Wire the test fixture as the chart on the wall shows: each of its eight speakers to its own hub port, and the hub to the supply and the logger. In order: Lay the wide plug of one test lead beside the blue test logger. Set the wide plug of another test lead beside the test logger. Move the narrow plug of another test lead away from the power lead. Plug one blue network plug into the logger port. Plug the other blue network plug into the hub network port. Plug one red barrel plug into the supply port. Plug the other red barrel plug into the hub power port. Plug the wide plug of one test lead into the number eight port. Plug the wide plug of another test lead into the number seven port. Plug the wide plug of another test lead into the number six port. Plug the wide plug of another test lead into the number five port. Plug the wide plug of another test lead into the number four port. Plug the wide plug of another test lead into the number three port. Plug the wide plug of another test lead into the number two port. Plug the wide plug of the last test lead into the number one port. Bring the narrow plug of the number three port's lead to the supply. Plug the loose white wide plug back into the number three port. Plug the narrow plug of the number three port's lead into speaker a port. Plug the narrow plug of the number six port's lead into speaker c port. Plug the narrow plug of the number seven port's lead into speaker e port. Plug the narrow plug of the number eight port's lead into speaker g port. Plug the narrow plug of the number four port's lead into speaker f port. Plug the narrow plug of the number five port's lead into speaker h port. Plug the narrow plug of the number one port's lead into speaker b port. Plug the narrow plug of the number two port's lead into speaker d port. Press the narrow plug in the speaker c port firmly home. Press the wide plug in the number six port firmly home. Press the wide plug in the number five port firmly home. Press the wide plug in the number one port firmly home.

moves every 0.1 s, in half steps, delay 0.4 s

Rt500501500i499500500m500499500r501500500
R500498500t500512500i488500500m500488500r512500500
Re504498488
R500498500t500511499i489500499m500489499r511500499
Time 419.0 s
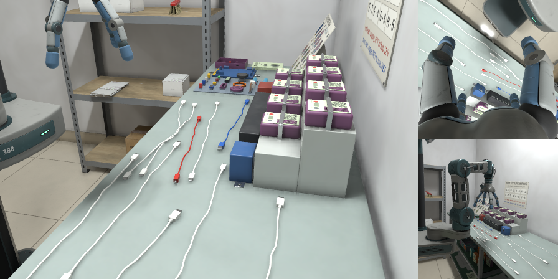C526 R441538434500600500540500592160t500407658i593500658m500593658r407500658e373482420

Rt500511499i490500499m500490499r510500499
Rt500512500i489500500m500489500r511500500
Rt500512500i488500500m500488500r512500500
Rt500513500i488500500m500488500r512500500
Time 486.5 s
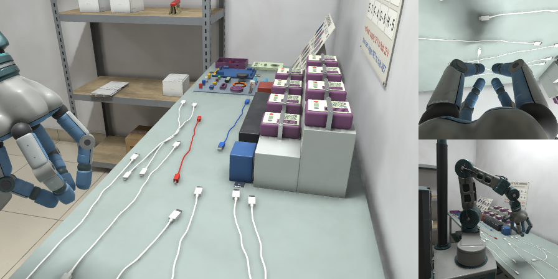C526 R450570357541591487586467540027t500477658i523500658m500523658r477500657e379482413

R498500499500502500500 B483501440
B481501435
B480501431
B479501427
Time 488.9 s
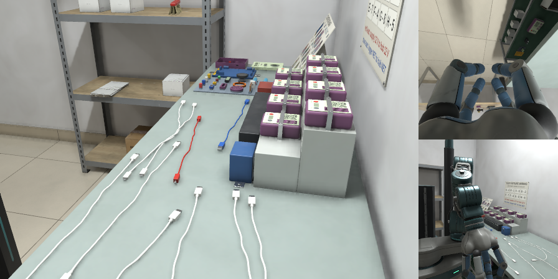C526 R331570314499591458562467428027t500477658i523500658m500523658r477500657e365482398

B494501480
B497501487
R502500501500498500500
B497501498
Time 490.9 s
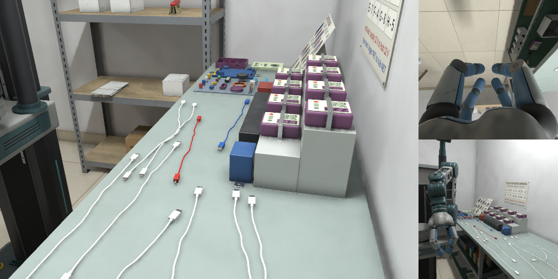C526 R333570383493591458552467421027t500477658i523500658m500523658r477500657e378482462

B443499498
B448499498
B453499497
B460499497
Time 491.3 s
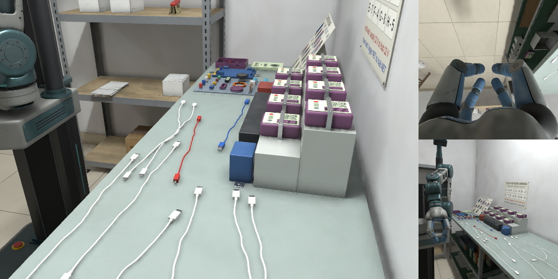C526 R340570412494591458552467421027t500477658i523500658m500523658r477500657e384482490

B468499497
B476499497
B484499497
B492499498
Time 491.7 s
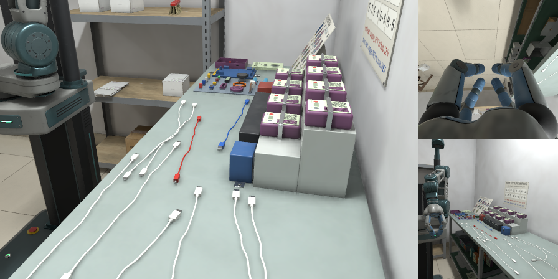C526 R344570432493590458552467421027t500477658i523500658m500523658r477500657e389482511

hold
hold
hold
hold
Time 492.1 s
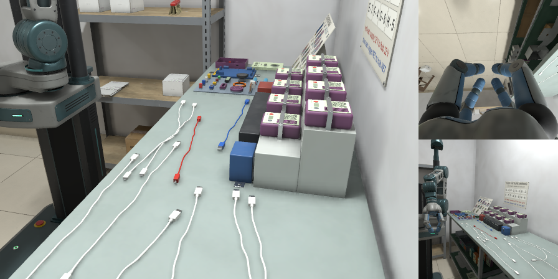C526 R345570440493590458552467421027t500477658i523500658m500523658r477500657e390482517

B500500501
B501500504
B503500511
B506500519
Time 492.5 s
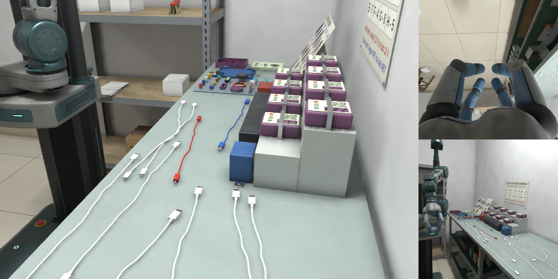C526 R345570439493591458552467421027t500477658i523500658m500523658r477500657e390482518

B508500527
B509500534
R502500501 B511500540
B513501546
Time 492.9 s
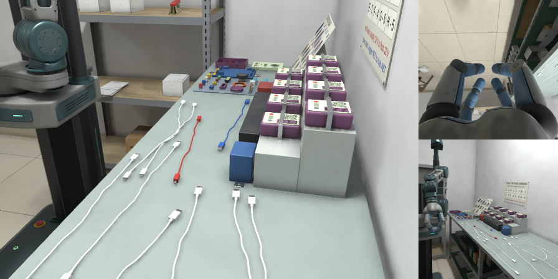C526 R348570438494591458554467422027t500477658i523500658m500523658r477500657e391482518

B515501552
B516501557
B518501562
B519501567
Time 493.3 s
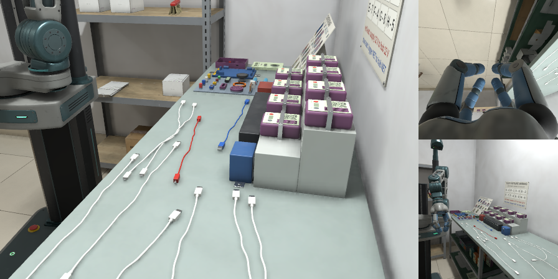C526 R359570434499591458562467429027t500477658i523500658m500523658r477500657e393482518

R501500498 B520502572
B521502576
B523502578
R500500500 B524502580
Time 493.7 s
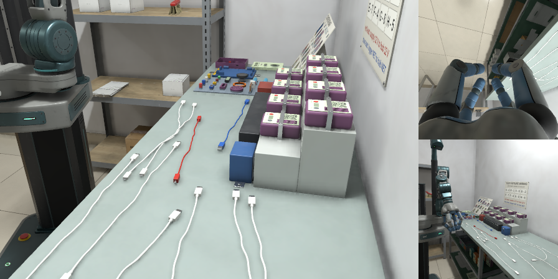C526 R378570430507591458574467441027t500477658i523500658m500523658r477500657e396482519

B524502583
B524502584
B524502584
B524503584
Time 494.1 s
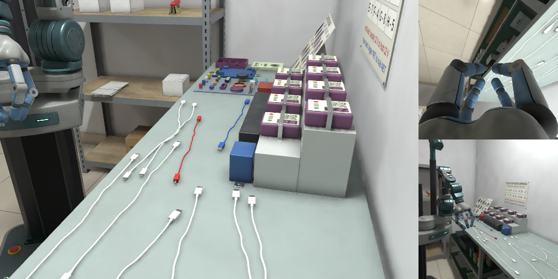C526 R399570429515591460584467458027t500477658i523500658m500523658r477500657e398482520

B524503584
B524503582
B524502579
B523502577
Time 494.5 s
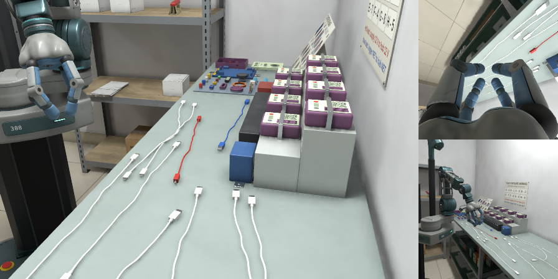C526 R425570435525591466592467480027t500477658i523500658m500523658r477500657e401482522

B522502575
B521502572
B520502567
B519502563
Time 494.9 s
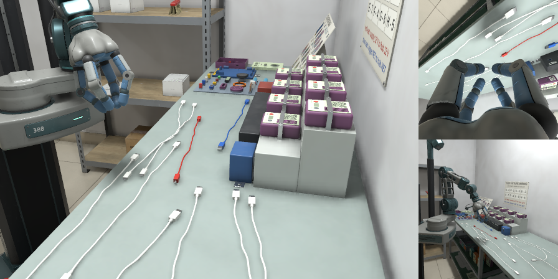C526 R449570447533591473594467504027t500477658i523500658m500523658r477500657e404482525

B517502559
B516502554
B514502548
B512501542
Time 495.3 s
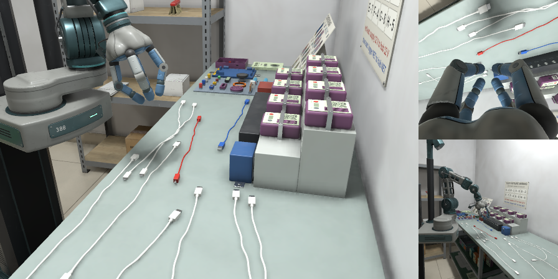C526 R468570464538591482591467527027t500477658i523500658m500523658r477500657e406482529

B511501536
B509501531
R501500498 B507501524
B505501517
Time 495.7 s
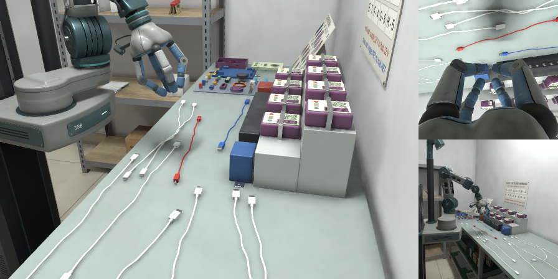C526 R478571475540591487586467539027t500477658i523500658m500523658r477500657e406482531

R499500497 B503501511
hold
hold
B500500500
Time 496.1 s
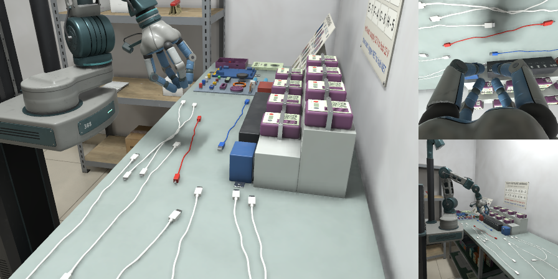C526 R483570483541591491582467547027t500477658i523500658m500523658r477500657e407482533

hold
hold
R503500499
R505502498501502503500
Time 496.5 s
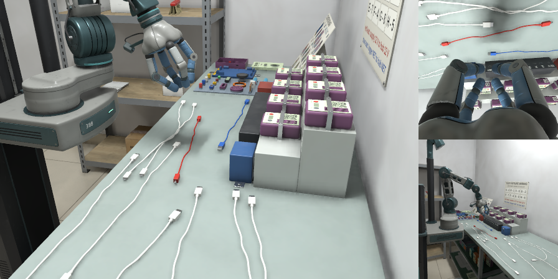C526 R483570484541591491582467548027t500477658i523500658m500523658r477500657e407482533

R507504495
R507504495500504504500
R508504493500504504500
R510504494500504504500
R512506490500506504500
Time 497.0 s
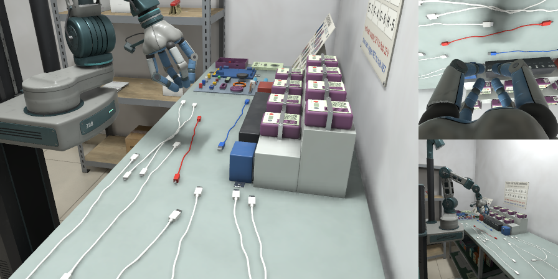C526 R484571483540591491582468547027t500477658i523500658m500523658r477500657e408482532

R513506491499506506500
R514506489499506506500
R515506488499508506500
R516506486498508508500
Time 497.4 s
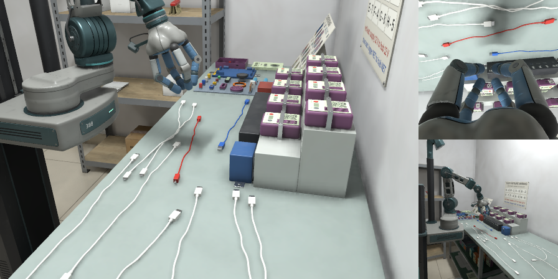C526 R485572482537592490585471544027t500477658i523500658m500523658r477500657e411482529

R517506484498508508500
R518506482498510508500e522506475
R517504480498510508500e530502481
R513504480496510507500
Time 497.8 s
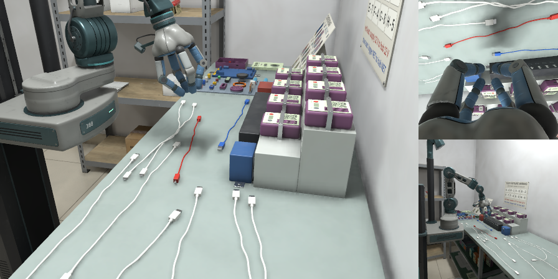C526 R488573480533594488588475540027t500477658i523500658m500523658r477500657e414482526

R522506471495512509500e529498474
R515504474495512509500e515500445
R514502469495514509500e512500437
R514502464495514509500e519500440
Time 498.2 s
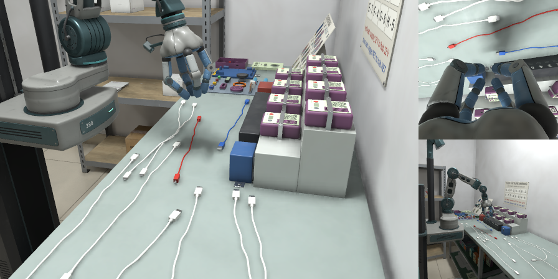C526 R491574477526595485592481535027t500477658i524500658m500523658r477500657e420482521

R514500469495512506500e525498452
R514496473493512505500e525498456
R512496468493514505500e524500454
R508496466493514505500e522502453
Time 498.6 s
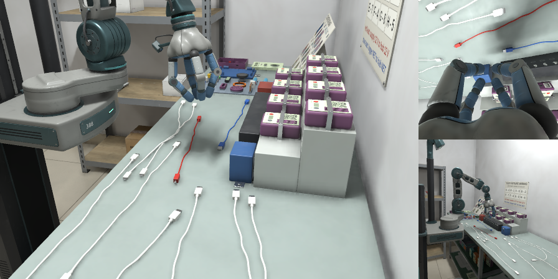C526 R495575469517596479596489525027t500477658i523500658m500523658r477500657e426482510

R506494467493514505500e519500454
R503492468491516504500e517500453
R502492465489516503500e516500452
R499490466490516502500e513500453
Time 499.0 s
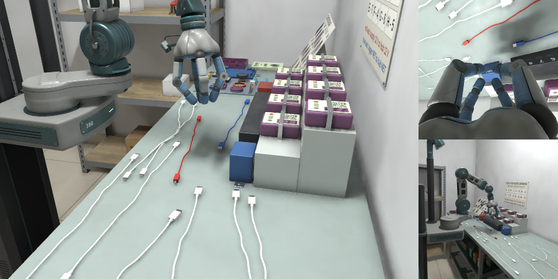C526 R497574463510596473599494516027t500477658i523500658m500523658r477500657e430482501

R496488469490516502500e510500454
R493488470488516501500e508500454
R491488469489514499500e505500455
R490484470488514496500e502500456
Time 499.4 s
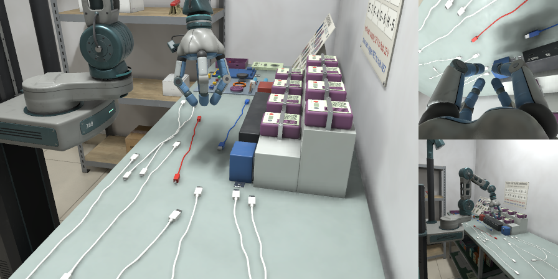C526 R498573455504594465600498505027t500477658i524500658m500523658r477500657e434482491

R491484473488512496500e499500457
R491484478489510495500e496500460
R491484478490508493500e491500461
R490482479491506491500e486500461
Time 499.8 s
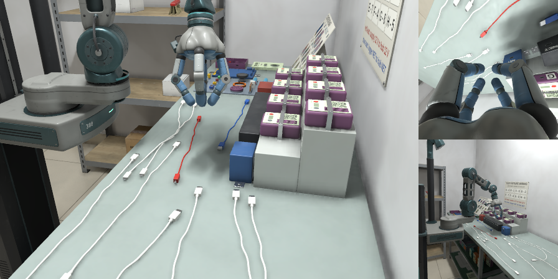C526 R496570448500591458600497493027t500477658i523500658m500523658r477500657e434482481

R491482482491504491500e483500462
R491482487493502492500e482500464
R491484491494500490500e481500468
R492486498494496490500e479500471
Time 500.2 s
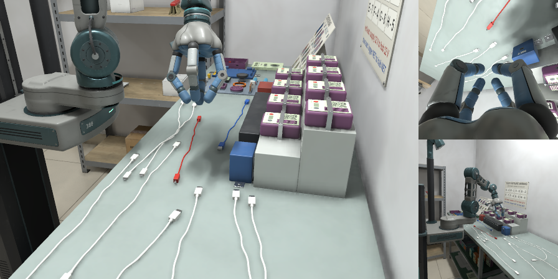C526 R494566444500587451599492487027t500477658i524500658m500523658r477500657e433482474

R498490508496492491500e481500475
R508496524498486490500e485500481
R517504542500480491500e488500485
R522510563504472493500
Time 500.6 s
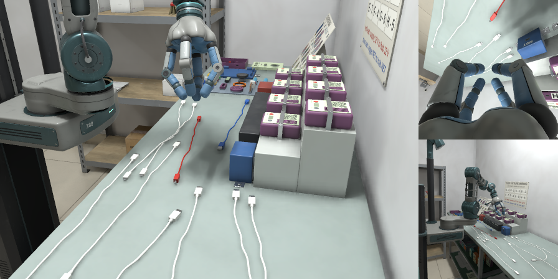C526 R492562440507584446598483486027t500477658i523500658m500523658r477500657e428482465

R524514580508466493500
R524520593510462494500
R518522601509462496500
R511524607511462497500
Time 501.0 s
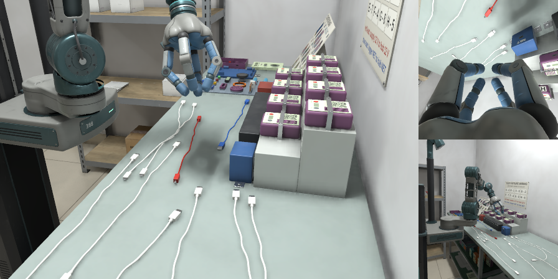C526 R495562447519582447597476498027t500477658i523500658m500523658r477500657e426482462

R502524606513464497500
R492522599512466499500
R487520592511468501500e493504505
R482518583513472502500e490504506
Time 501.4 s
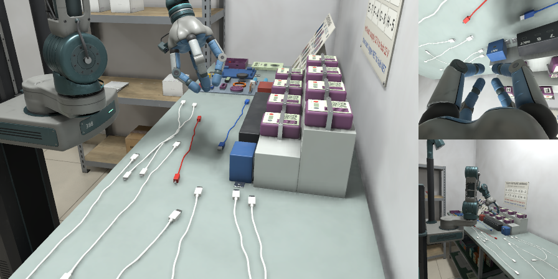C526 R500566467535584459593472523027t500477658i523500658m500523658r477500657e425482463

R476516569511476501500e489502503
R482512562510480503500e494500499
R483512550507484504500
R484506537506488501500
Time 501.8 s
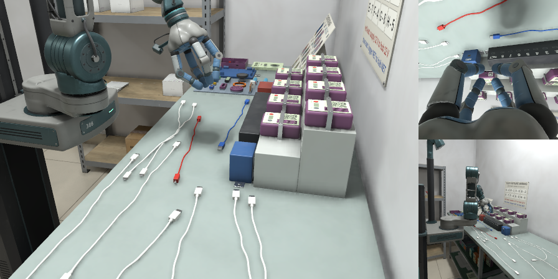C526 R498571489544586475585469542027t500477658i524500658m500523658r477500657e425482464

R487504525504490500500
R494504515
R498502504
R500500500
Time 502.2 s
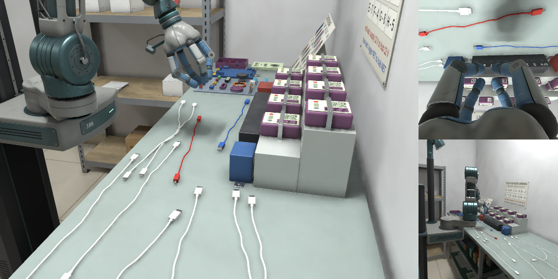C526 R494573501545588486579467552027t500477658i524500658m500523658r477500657e424482465

hold
hold
R500508500
R500518500
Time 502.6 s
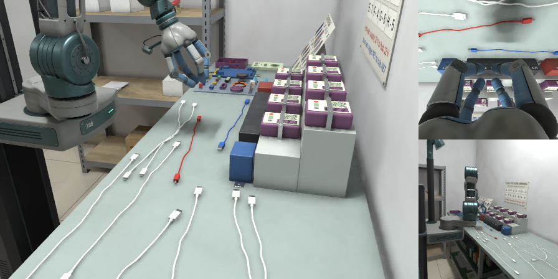C526 R493574504546588489577467554027t500477658i524500658m500523658r477500657e424482465

R500532500
R501544498
R501550498502500501500
R498548499
R498536499
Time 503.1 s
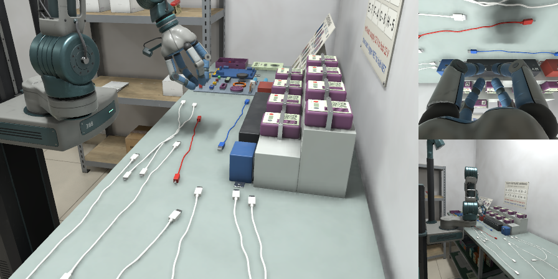C526 R493578504546588488578467554027t500477658i524500658m500523658r477500657e425483467

R500524500
R500512500
hold
hold
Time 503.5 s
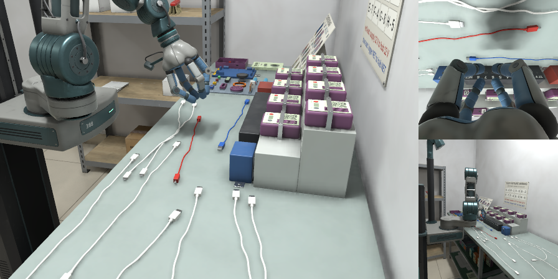C526 R493587504545588489578467553027t500477658i524500658m500523658r477500657e428483470

hold
R511500492t500505500i494500500m500494500r504500501
R526502484
R545510474499500497500t500505500i494500500m500494500r505500500
R558518465t500505500i494500500m500494500r506500500
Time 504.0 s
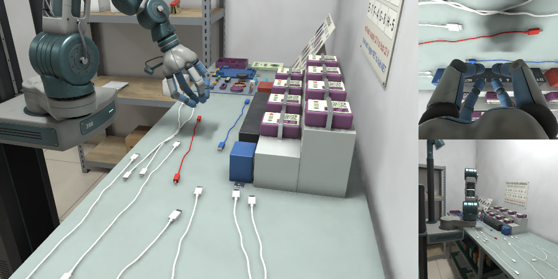C526 R493589504546588489578467553027t500477658i524500658m500523658r477500657e429484472

R564526459499500497500t500505500i494500500m500494500r506500500
R561530459500500496500t500505500i494500500m500494500r506500500
R547526470t500505500i494500500m500494500r506500500
R530518481499500497500t500505500i494500500m500494500r506500500
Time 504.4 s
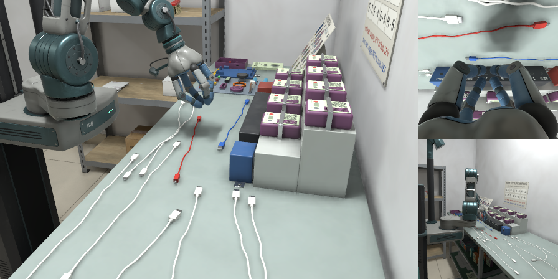C526 R500590500546588489577466554016t500482658i517500658m500517658r482500658e433485473

R514508489t500506500i493500499m500494499r507500499
Rt500503498i495500497m500494497r505500497
R500500500t500506497i490500495m500490495r509500495
Rt500507497m500490495r510500496
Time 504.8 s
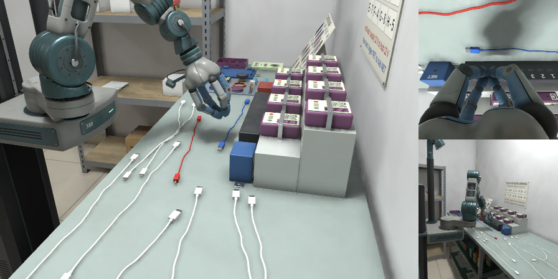C526 R511596493547587488577465554005t500488658i512500658m500512659r487500658e438487474

hold
R502508501t500506497r509500496
R504518500t500506497
R507534499t500505497e518518514
R508546497
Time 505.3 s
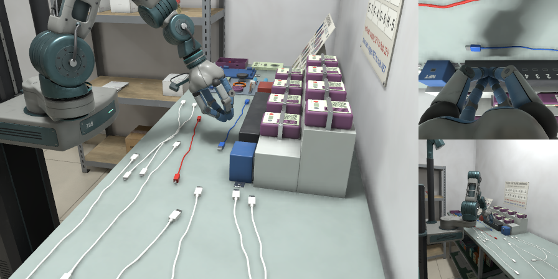C526 R512597492548587488577465554002t500490658i511500659m500510659r489500659e440488475

R508550497i491500496r508500496
R510550498m500491496
R507540499
R504530497
